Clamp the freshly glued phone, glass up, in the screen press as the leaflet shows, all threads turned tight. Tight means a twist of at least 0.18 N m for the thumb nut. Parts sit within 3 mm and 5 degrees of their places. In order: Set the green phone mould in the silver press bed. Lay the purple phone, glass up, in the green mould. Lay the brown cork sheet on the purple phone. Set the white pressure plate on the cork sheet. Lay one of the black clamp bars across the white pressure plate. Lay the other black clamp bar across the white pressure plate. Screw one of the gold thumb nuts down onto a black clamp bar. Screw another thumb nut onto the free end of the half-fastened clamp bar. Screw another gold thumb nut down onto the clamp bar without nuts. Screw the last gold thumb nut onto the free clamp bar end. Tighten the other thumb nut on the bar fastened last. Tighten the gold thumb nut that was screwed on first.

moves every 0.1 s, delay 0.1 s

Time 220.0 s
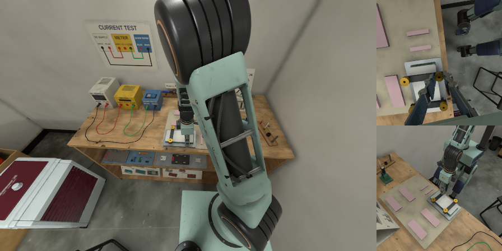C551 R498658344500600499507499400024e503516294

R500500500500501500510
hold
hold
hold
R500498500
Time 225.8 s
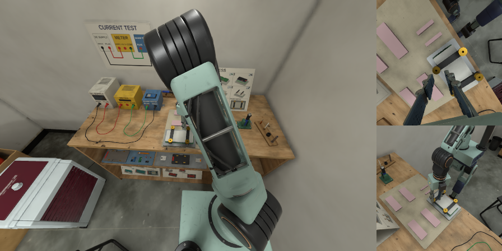C551 R496651369500600500459500409034e497524302

R481500500500483500500
R481500500500483500500
R482500500500483500500
R482500501500483500500
R482500501501483500500
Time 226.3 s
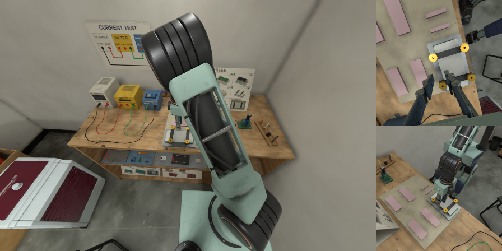C551 R484651369500600500494500400034e495524302

R481502501500483500500
R482504501500484500500
R487507501500485500500
R491509500500487500500
R495511500500493500500
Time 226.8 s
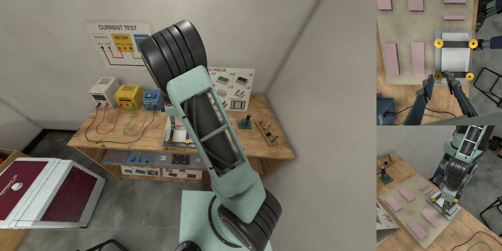C551 R475653369500600500525500403034e493527303

R498512500
R500508500
R501503500
hold
R500500500500499500479
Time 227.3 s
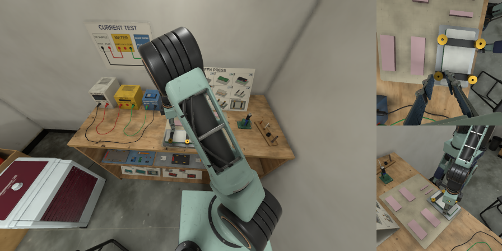C551 R474657369500600500531500405034e492529305

hold
hold
hold
hold
hold
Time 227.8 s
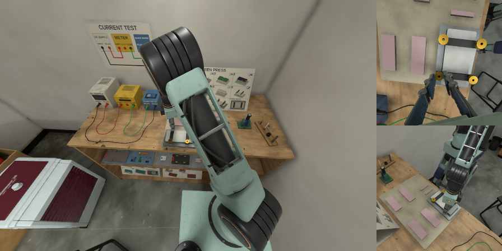C551 R474657370500600500532500405025e492529305

hold
hold
R500500498500521500500
R500500498500541501500
R500500498500548501500
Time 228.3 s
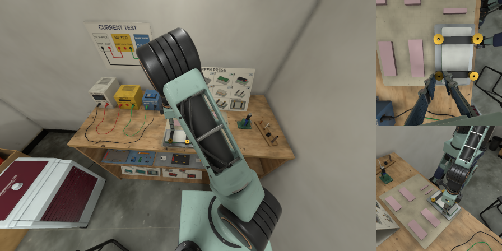C551 R474657370500600500512500401024e491529305

R500500498499548500500
R500500497499539500500
R500500497499527500500
R500499500500500500500
hold
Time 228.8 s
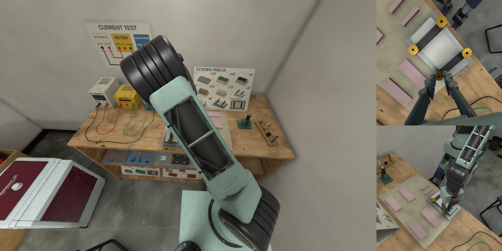C551 R474657370500600501450501413024e485531302

hold
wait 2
R500499500500500500500
R500499500500503500500
R500499500500507500500
R500499500500507500500
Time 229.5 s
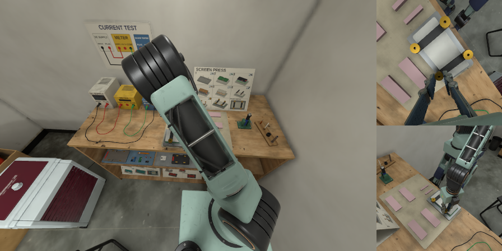C551 R474657370500600501454500411024e486531302

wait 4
R500499499
hold
hold
R501499499500501500510
hold
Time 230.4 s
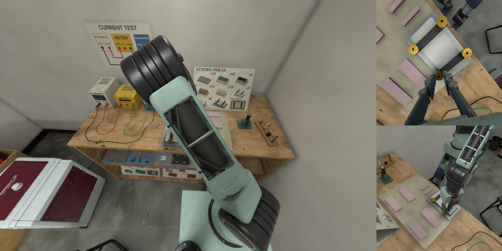C551 R474657370500600501451500413024e485532302

hold
hold
R500495500
R500485500
R500473499
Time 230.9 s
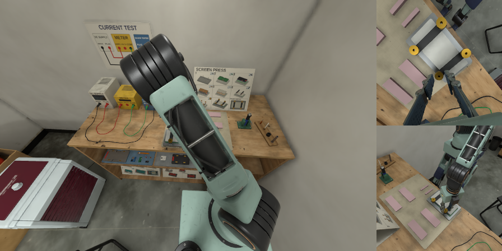C551 R474655370500600501450500413034e486531301

R500463499
R502456497500500500526
R504453494
R506456488499500500500
R508465482
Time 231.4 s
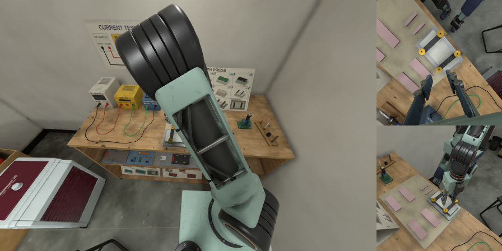C551 R475633368499600501450501413049e491522293

R509481482
R507495486
R504503492
hold
R500501500
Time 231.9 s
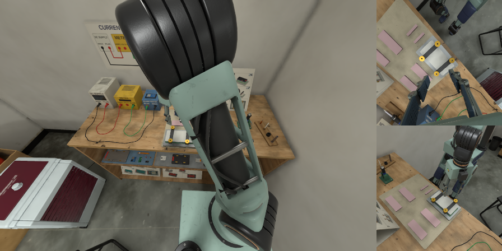C551 R479627361499600501450500413060e497514285

hold
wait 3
R499501501
hold
hold
hold
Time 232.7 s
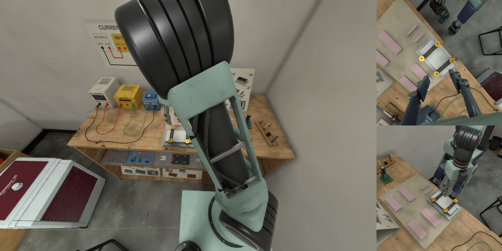C551 R479627361500600500450500413060e497515286

hold
hold
hold
hold
hold
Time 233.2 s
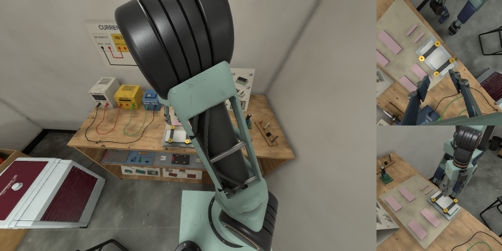C551 R479627361500600500450500413060e497515286

hold
hold
hold
hold
hold
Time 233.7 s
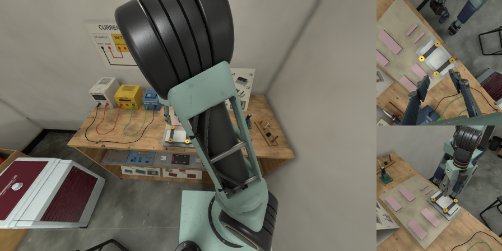C551 R479627361500600500450500413060e497515286

done
